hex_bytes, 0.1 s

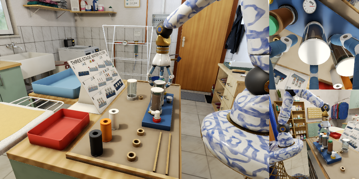R 134 260 747, 1 100 0, -25 0 -97, 67, tips 0 -42 146, 36 21 146, -36 21 147. Base. Camera 422, 1 37 93, 100 -2 0

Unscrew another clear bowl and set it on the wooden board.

8008008008027F4A8686B800800800800800800800800800800800800
